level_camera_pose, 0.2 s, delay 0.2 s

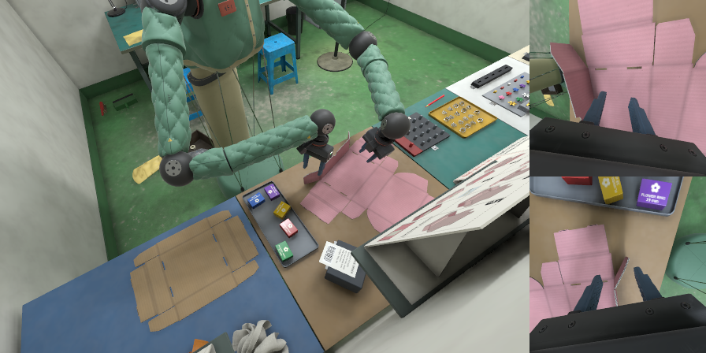R 116 806 597, -11 98 -19, -79 4 61, 56. L 340 827 666, -19 96 21, 46 28 -84, 40. Base. Camera 905, -7 81 58, 100 9 0
R529702399489598481421504561056 L585707417481596521546528416040 B500500500

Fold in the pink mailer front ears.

R525702397485597479421500561056 L581703441506598518562511422056
